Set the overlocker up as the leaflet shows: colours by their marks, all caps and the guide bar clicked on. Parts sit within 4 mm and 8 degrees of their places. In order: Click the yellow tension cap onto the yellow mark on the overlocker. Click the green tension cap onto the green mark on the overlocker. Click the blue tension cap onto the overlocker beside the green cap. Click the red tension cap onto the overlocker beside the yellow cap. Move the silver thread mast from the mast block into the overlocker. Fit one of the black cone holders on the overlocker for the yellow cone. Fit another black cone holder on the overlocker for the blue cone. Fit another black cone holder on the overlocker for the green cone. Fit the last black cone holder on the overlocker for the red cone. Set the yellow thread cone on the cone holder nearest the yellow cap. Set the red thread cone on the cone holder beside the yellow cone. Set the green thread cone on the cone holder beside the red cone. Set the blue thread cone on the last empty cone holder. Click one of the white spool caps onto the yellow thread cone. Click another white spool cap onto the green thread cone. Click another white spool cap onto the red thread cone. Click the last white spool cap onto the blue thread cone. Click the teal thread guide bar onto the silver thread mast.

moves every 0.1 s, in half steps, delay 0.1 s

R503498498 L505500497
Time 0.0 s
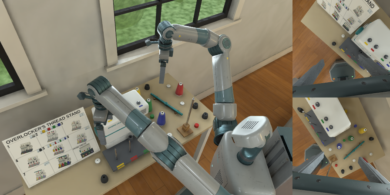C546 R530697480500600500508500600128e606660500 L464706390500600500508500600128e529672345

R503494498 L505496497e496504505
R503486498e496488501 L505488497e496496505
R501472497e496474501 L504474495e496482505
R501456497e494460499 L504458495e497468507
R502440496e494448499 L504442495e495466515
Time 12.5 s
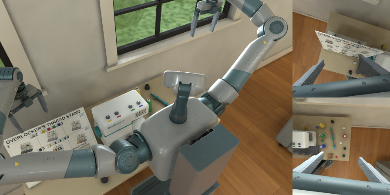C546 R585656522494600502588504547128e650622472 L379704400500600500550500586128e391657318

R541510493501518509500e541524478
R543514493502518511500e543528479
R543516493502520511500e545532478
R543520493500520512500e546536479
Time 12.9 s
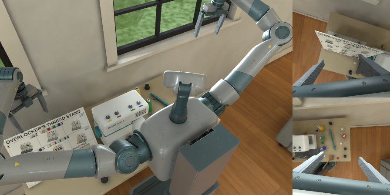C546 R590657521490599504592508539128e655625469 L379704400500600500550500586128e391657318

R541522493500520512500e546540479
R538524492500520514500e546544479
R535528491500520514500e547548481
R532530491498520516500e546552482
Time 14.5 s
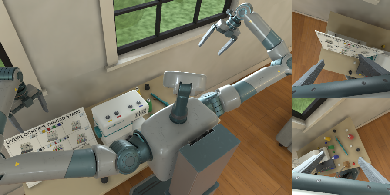C546 R597680517455589507589545502128e680666464 L380704400500600500550500586128e391657318

R447520496494502520500e492568543
R440512499495502522500e485566550
R433504500495500522500e480560554
R429494501495498522500e475554557
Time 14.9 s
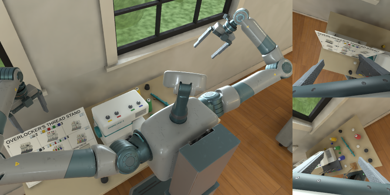C546 R589683517447584505585553499128e679674469 L380704400500600500550500586128e391657318

R425486501495496522500e468550564
R419476500497494521500e460542567
R415470498497492521500e457534569
R413464495499492520500e449526569
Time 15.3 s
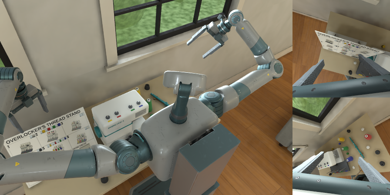C546 R577681518437578502578563500128e675682478 L380704400500600500550500586128e391657318

R414462492498492518500e447518565
R415462486497492514500e446504564 Le499496503
R416466485497492509500e444496560
R417472483495492503500e441484560
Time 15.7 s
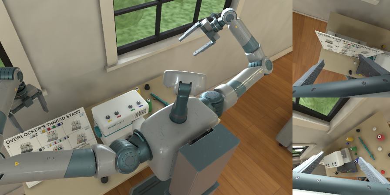C546 R564676517430572498572570502128e667685489 L380704400499600500550500586128e391656318

R416480481494492499500e438476559
R421494482492494491500e438466555
R431510483490498485500e442464547
R442522485489500479500e442458543
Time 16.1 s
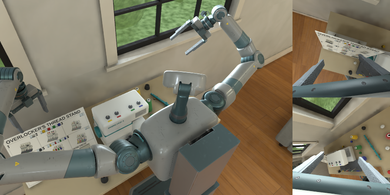C546 R551674515432573493573569502128e658682498 L379704400500600500550500586128e391657318

R452532488488502474500e447458537
R461538492488504470500e447452532
R468540495491508468500e449452528
R475540495493510467500e450446523
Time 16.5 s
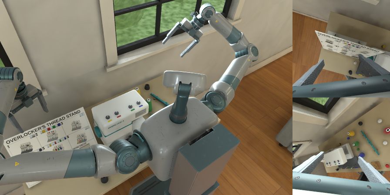C546 R543679513443581488582557497128e649676504 L380704400499600500550500586128e391657317

R482536498495510467500e454446518
R489534498496510469500e460444512
R496530501498512468500e463448510
R499528503499514469500e466446506
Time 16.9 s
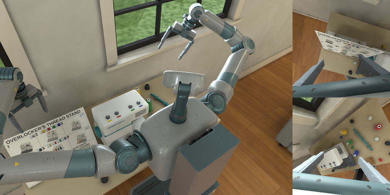C546 R540685513459590488591540490128e641665507 L379704400500600500550500586128e391657317

R505524504500514471500e466448503
R509522506503514472500e470446498
R512518507503514472500e472448497
R514514507504514473500e472446494
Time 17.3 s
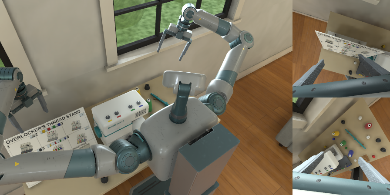C546 R541689514473596491595525483128e636657507 L379704400500600500550500586128e391657317

R517510508504516476500e477452494
R518508510505516478500e480454491
R521506510504514481500e482458490
R521506510504514481500e482462490
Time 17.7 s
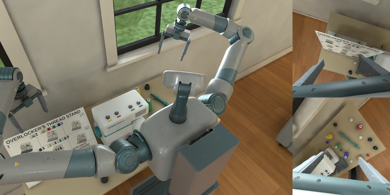C546 R543691516484599494596514476128e634651507 L379704400500600500550500586128e391657317

R520504509505512482500e485464491
R519502507505512485500e485468491
R519500507506510487500e487470492
R518500505504510488500e490476492
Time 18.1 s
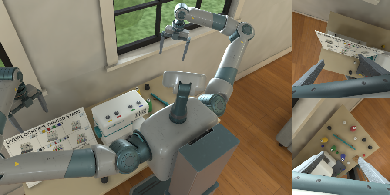C546 R546692517494600498595505469128e632644504 L379704400500600500550500586128e391657317

R516498506503508491500e491480494
R514498503502506492500e491482494
R511498502503504493500
R508498502502504496500
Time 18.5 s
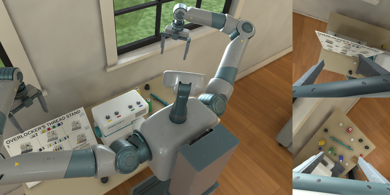C546 R548692518499600499594501465128e631641503 L379704400500600500550500586128e391657317

hold
hold
hold
hold
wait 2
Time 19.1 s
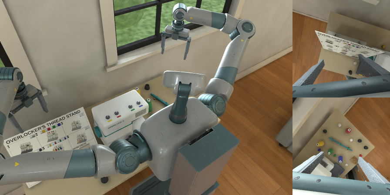C546 R548692518500600500593500464128e631641503 L379704400500600500550500586128e391657317

R505498497
hold
hold
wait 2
R490506495500504500497
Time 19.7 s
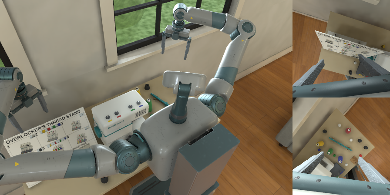C546 R549692518500600500593500464128e631641503 L379704400500600500550500586128e391657317

R475516490502508499489
R445532486502518499500
R416544481503526498491e423470517
R391554480503536498500e397464522
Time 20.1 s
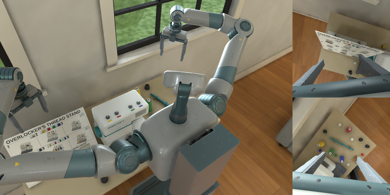C546 R544695517500600501591500459108e628640504 L380704400499600500550500586128e391657317

R375560481503542498491e377460520
R372564483504548499500
R371566486504550499490
R378568489504552499500
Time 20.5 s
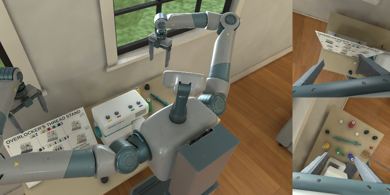C546 R524704515503600502579499439089e610634507 L379704400500600500550500586128e391657317

R382570491503552498491e359490511
R387574492503552498500
R395576492503552498491
R402580492503552498500
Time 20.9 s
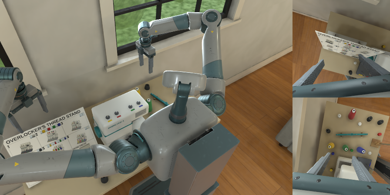C546 R506716513506600503559499419071e588632509 L379704399500600500550500586128e391657317

R407584494503552498491
R412588490503552498500
R416592488503552498492e379536493
R418594484503552498500e381540489
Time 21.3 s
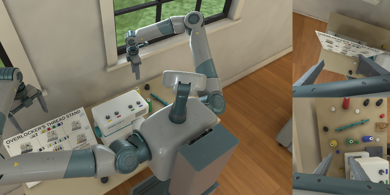C546 R490729512509600502534499406054e568635509 L379704399500600500550500586128e391657317

R421596482503552498500e390556496
R425596477502552496500e397576503
R428600473501552497500
R428602466501552497500
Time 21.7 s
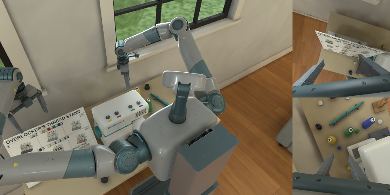C546 R478744509512599501506500400054e551643509 L379704399500600500550500586128e391657317

R429604460501552497500
R428606452501550497500
R429608446501550497500e404592477
R429610439501550497500e411604477
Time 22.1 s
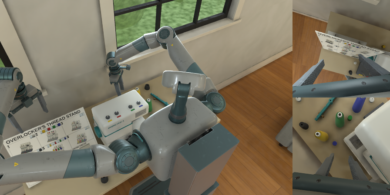C546 R466761503514599497478500403054e535655507 L379704399500600500550500586128e391657317

R430610433498550497500e415606472
R435606426498546497500
R442598426499542498500
R456578436500532500500
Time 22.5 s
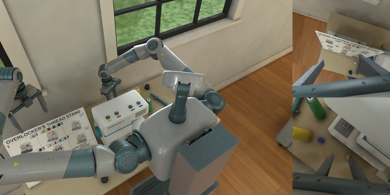C546 R453781491515598491450500413054e519673501 L379704400500600500550500586128e391657317

R468554451500522500500
R483530470
hold
hold
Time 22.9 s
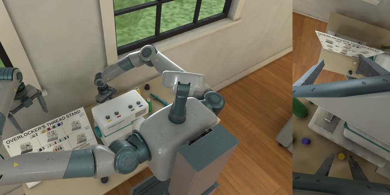C546 R449788485515598490442500418054e514678498 L379704399500600500550500586128e391657317

hold
hold
R500508500
R498522501
R499540503e494546499
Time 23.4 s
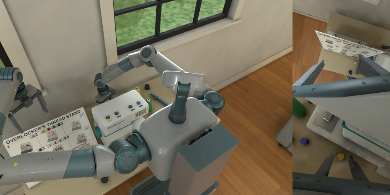C546 R449788485515598490442500418054e513679498 L379704399500600500550500586128e391657317

R499554503501500502500e497562502
R501552502e497562502
R501542502
R503524501
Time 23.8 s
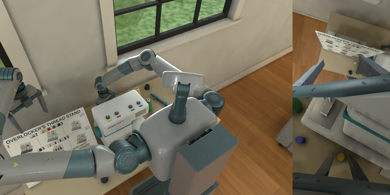C546 R448797485514598490442500418054e513688498 L379704399500600500550500586128e391657317

hold
hold
R503500498500500500460
R502498499500500500460
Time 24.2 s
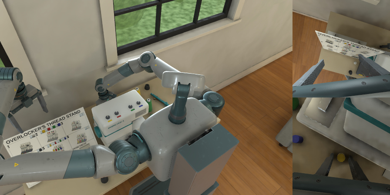C546 R448799485514599490442500418054e513689498 L379704399500600500550500586128e391657317

R502498499500500500460
R502498499500500500471
R502496499
R503486501
R503472501
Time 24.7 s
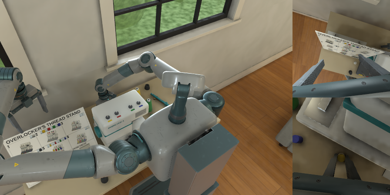C546 R448799485514598490442500418029e513689498 L379704399500600500550500586128e391657317

R497448502500492500500
R492430503500480500500
R486414507500466500500
R483406506500458500500
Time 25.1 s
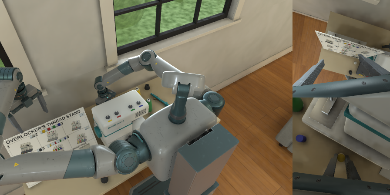C546 R447791486515598491447500415029e513684498 L379704399500600500550500586128e391657317

R482404509500452500500
R481406508500450500500
R483410506500448500500
R484412505500448500500
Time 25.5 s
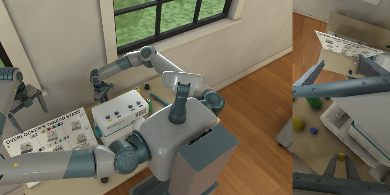C546 R444777487516599495470500405029e512677496 L379704399500600500550500586128e391657317

R486414504500448500500
R487416502500448500500
R487420499500448500500
R489420498500448500500e489460479
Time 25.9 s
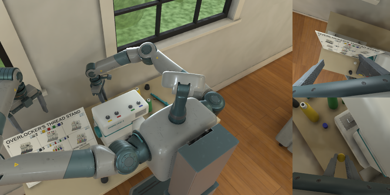C546 R442765488517599499495500400029e512672494 L379704399500600500550500586128e391657317

R490422495500448500500
R493422493500448500500
R495426489500450500500
R498426487500450500500
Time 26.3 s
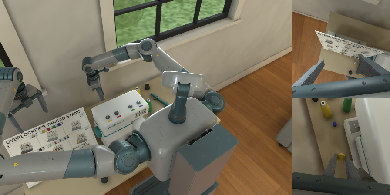C546 R439751487516599505527500404029e511663491 L379704399500600500550500586128e391657317

R500428481500450500500
R505428478499448498500
R507430471499448498500
R510434467500448500500
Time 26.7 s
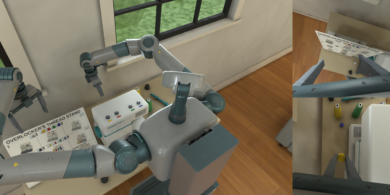C546 R439740484515599509552500415029e513656490 L379704399500600500550500586128e391657317

R512438464500448500500
R516440459500448500500
R519444452500448500500
R521448448500450500500
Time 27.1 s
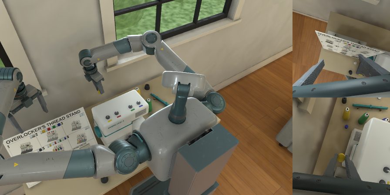C546 R440732479512598513572500431029e515652489 L379704399500600500550500586128e391657317

R523456444500450500500
R524460441499450498500e512468492
R525468436499448498500
R527472432499448498500
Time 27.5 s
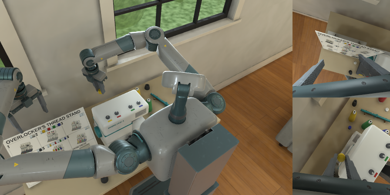C546 R443725471508598516588500453029e518646489 L379704399500600500550500586128e391657317

R527480428500448500500
R527486425500448500500
R528492422500448500500
R531498420499448498500
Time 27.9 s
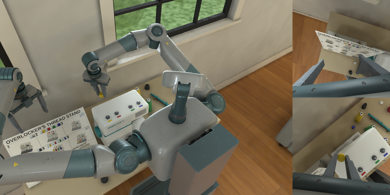C546 R447721460503598517598500480029e519642488 L379704399500600500550500586128e391657317

R532504417499448498500
R534510413499450498500
R535514415498452501500
R536516417498454501500e487502487
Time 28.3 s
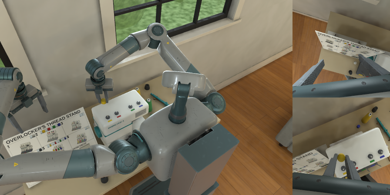C546 R451722447499598518600500508029e518641486 L379704399500600500550500586128e391657317

R532516432498462501500e490500488
R527512449499472498500e490500488
R518508469e491504494
hold
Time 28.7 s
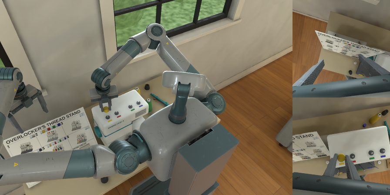C546 R456724435495598517595500531029e517640484 L379704399500600500550500586128e391657318

hold
hold
hold
hold
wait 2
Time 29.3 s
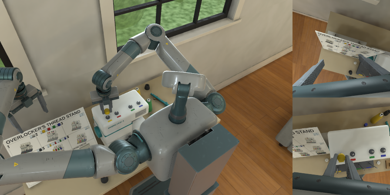C546 R457725434495599516594499533029e517641484 L379704399500600500550500586128e391657318

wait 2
R503512498
R502528496
R502538496
R502540499
R504538499
